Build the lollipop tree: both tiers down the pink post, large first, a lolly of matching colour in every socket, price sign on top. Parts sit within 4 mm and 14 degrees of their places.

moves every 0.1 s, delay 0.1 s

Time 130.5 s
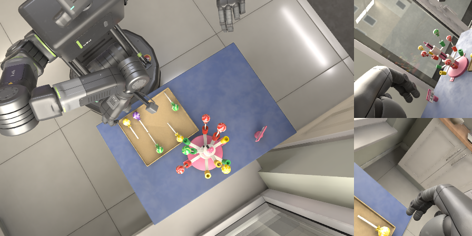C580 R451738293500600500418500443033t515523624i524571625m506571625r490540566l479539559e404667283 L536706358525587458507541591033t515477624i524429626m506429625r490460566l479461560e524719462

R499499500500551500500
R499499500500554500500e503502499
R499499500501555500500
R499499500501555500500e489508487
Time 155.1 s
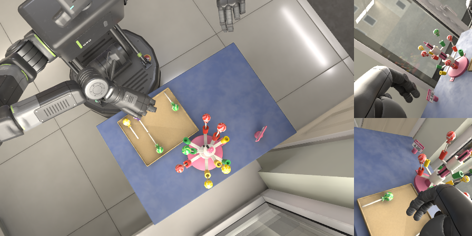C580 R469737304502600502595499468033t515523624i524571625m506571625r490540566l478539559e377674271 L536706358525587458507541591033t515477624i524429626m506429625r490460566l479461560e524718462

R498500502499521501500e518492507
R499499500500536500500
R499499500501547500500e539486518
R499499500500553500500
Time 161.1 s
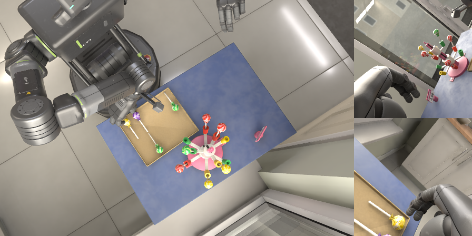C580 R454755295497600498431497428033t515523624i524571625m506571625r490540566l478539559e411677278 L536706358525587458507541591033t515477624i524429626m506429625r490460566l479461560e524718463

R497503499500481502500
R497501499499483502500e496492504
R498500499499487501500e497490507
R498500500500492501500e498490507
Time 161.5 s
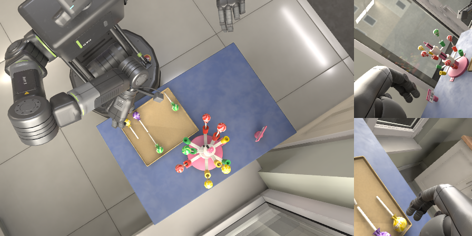C580 R453756294495600497450495414033t515523624i524571625m506571625r490540566l478539559e410676279 L536706358525587458507541591033t515477624i524429626m506429625r490460566l479461560e524718462

R498500500500496500500
hold
hold
hold
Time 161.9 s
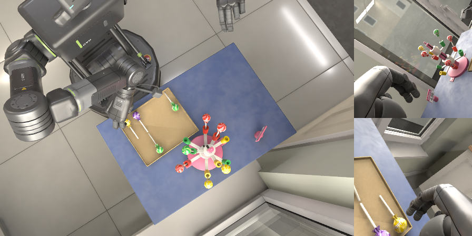C580 R453756294495600496457494410033t515523624i524571625m506571625r490540566l478539559e409673281 L536706358525587458507541591033t515477624i524429626m506429625r490460566l479461560e524718462

R498503497
R497508494
R496513494500500501500
R496514495
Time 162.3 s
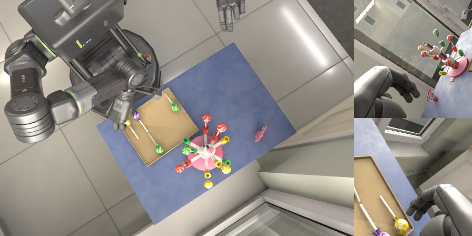C580 R452759293494600496457494410033t515523624i524571625m506571625r490540566l478539559e410675279 L536706358525587458507541591033t515477624i524429626m506429625r490460566l479461560e524718462

R498513497
R498511499
R499506500
hold
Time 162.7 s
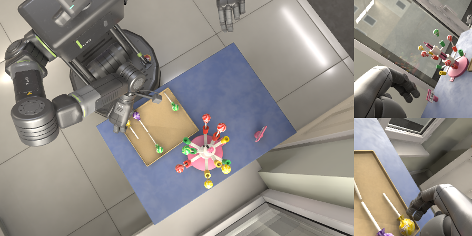C580 R452764292494600496457494410033t515523624i524571625m506571625r490540566l478539559e411677278 L536706358525587458507541591033t515477624i524429626m506429625r490460566l479461560e524718462

hold
Rt500503500i500498500m500497500
Rt500505500i500496500m500495500
Rt500505500
Rt500505500i500496500m500495500
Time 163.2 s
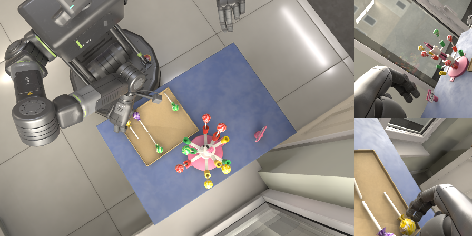C580 R452764292494600496457494410025t515527624i524568625m506567625r490540566l478539559e411677278 L536706358525587458507541591033t515477624i524429626m507429625r490460566l479461560e524718462

Rt500505500i500496500m500495500
Rt500499500i500501500m500495500
Rt501504499i500499500m500499499
Rt501511497i499496499m500497498r500500498l501500499
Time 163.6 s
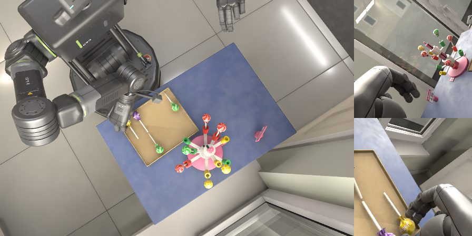C580 R452764292494600496457494410023t515527625i524567625m506563626r490540566l478539559e411677278 L536706358525587458507541591033t515477624i524429626m507429625r490460566l479461560e524718462

Rt501517495i499493498m500495497r500500497l501500497
Rt501512497i499494499m500495498r500500497
Rt501512497m500494498r500500497l501500497
Ri499493499r500500497
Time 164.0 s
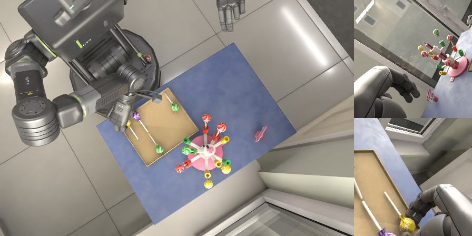C580 R452764292494600496457494410020t515530624i524566626m506564625r490540562l479540556e411677278 L536706358525587458507541591033t515477624i524429626m506429625r490460566l479461560e524718462

Ri499493498r500500497l500500498
Rt501513497r500500497l500500498
Rl500500498
Rt501514496m500494497r500501497l500501498
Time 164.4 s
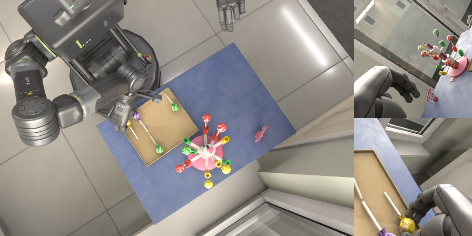C580 R452764292494600496457494410020t515530624i524566625m506564625r490540559l479540553e411677278 L536706358525587458507541591033t515477624i524429626m506429625r490460566l479461560e524718462

R498495500i499493498m500493497l500501498
R498487500
R500479500501502498500t501514496r499501499l500501499
R502473501503505496500t501515496i499492498e486488503
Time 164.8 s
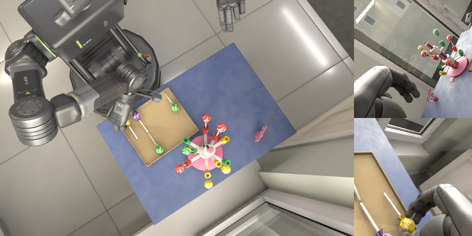C580 R452761292494600496457494410020t515530624i524566625m506564625r490541557l479541552e410676278 L536706358525587458507541591033t515477624i524429626m506429625r490460566l479461560e524718462

R504476503505509494500e486489502
R506486504506512491500t501515495r500502499
R508495505507514490500t501516495m499492497
R508498505508515490500
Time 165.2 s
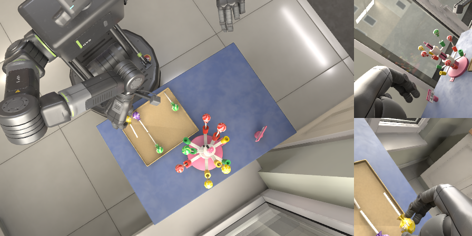C580 R455753294506600504443507418020t515530624i524566625m506564625r490543556l478541551e404673278 L536706358525587458507541591033t515477624i524429626m506429625r490460566l479461560e524718462

R508498505509515489500
R507498505508515489500
R507498506508515489500
R507498506508515489500
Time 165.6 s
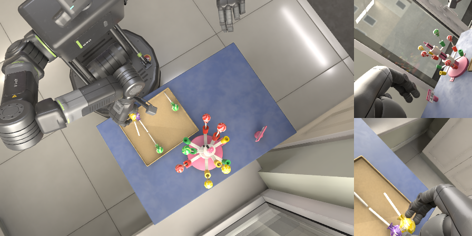C580 R459753296521597512431523432019t515530624i524566625m506564625r490543556l478541551e402675276 L536706358525587458507541591033t515477624i524429626m507429625r490460566l479461560e524718462

R507498506508514490500
R508498505508514490500
R508498506508515489500
R507498506508515489500e491502496
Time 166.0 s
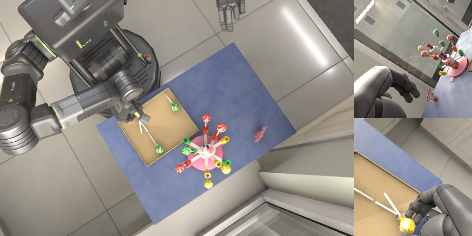C580 R464752299540590517422543454019t515530624i524566625m506564625r490543556l478541551e397677272 L536706358525587458507541591033t515477624i524429626m506429625r490460566l479461560e524718462

R507498506508514489500
R508498506508515489500
R509498506508515489500
R510498506508515490500
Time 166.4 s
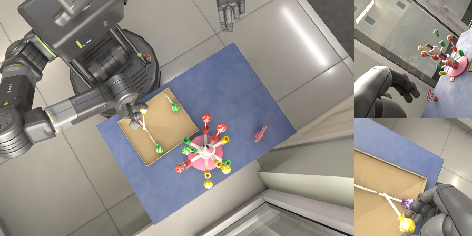C580 R468751301557581516423559476019t515530624i524566625m506564625r490543556l478541551e394678270 L536706358525587458507541591033t515477624i524429626m506429625r490460566l479461560e524718462

R513497507507515490500
R515497507507515489500
R518497507506515489500
R520496506506515489500
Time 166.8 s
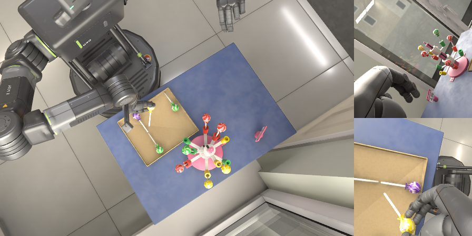C580 R475750304571570509430571499019t515530624i524566625m506564625r490543556l478541551e393680269 L536706358525587458507541591033t515477624i524429626m506429625r490460566l479461560e524718462

R522495505505516489500e507494506
R524495505504516489500
R526495506504516489500
R529495506504516489500
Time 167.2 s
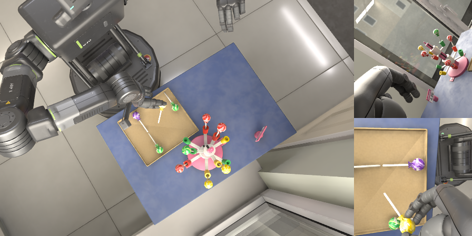C580 R486748305581558496443580518019t515530624i524566625m506564625r490543556l478541551e397677272 L536706358525587458507541591033t515477624i524429626m506429625r490460566l479461560e524719462

R531494505503517490500
R533493504502517490500
R534493504502517490500
R535493505503517490500
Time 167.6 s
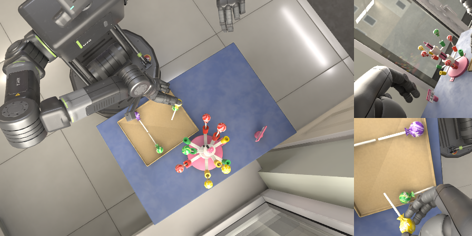C580 R501746306585547477461586533019t515530624i524566625m506564625r490543556l478541551e407674279 L536706358525587458507541591033t515477624i524429626m506429625r490460566l479461560e524718462

R535493503503517489500e527500516
R535491499502517489500e526504514
R534490495502517490500e525503516
R534488492502517490500e523500519
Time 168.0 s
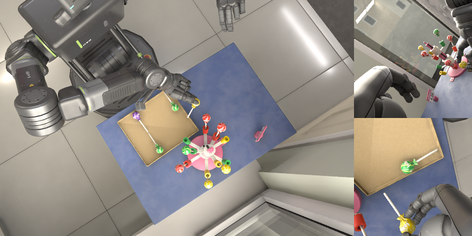C580 R516742306583536458483589543019t515530624i524566625m506564625r490543556l478541551e418674286 L536706358525587459507541591033t515477624i524429626m506429625r490460566l479461560e524718462

R534486488503516490500e521501518
R533485483503516490500e520505514
R534483479503517489500e521516505
R533481476502517489500e523526498
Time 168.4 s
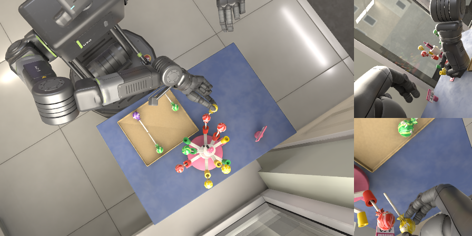C580 R530736298576527440506588548019t515530624i524566625m506564625r490543556l478541551e426676291 L536706358525587458507541591033t515477624i524429626m506429625r490460566l479461560e524718462

R533481473502517490500e522534494
R533480471503517490500t500515495i499491497e524537497
R529485474503516490500e525535502
R522490478502515490500e520527506 Le500500500
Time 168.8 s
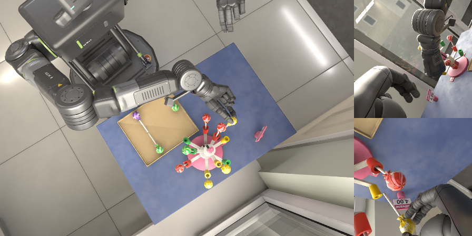C580 R542730288564521426527584547019t514530624i524566625m506564625r490543556l478541551e433687289 L536706358525587459507541591033t515477624i524429626m506429625r490460566l479461560e524718462

R512498484502512491500e514520504
R503504492502508493500e506513500
R498506497501504496500e502510497
R497503500
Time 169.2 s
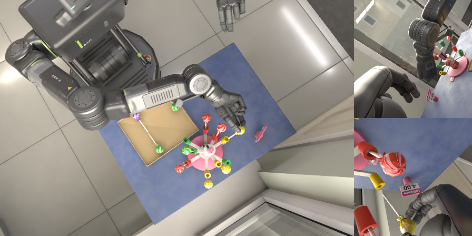C580 R547730282554517418543579545019t514530624i524565625m506563625r490543556l478541551e438696290 L536706358525587458507541591033t515477624i524429626m506429625r490460566l479461560e524718462

hold
hold
R498498500
hold
Rt502516496m500493498
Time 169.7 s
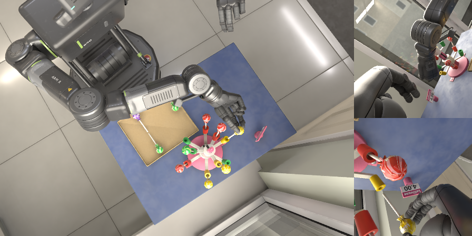C580 R546730282554517417543579544019t514530624i524565625m506563625r490543556l478541551e438697289 L536706358525587458507541591033t515477624i524429626m506429625r490460566l479461560e524719462

hold
R498498499
hold
hold
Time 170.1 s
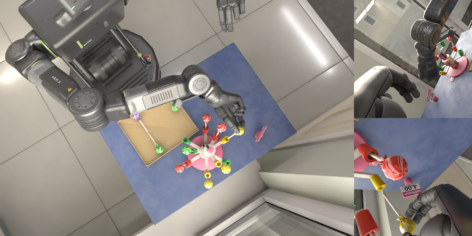C580 R546730281554517417543579544019t514530624i524565625m506564625r490543556l478541551e438697289 L536706358525587458507541591033t515477624i524429626m507429625r490460566l479461560e524719462

hold
R498500501
R498502501500501499500
R498504500t503516495m500492497e502509498
R498505500501500499500e501513495
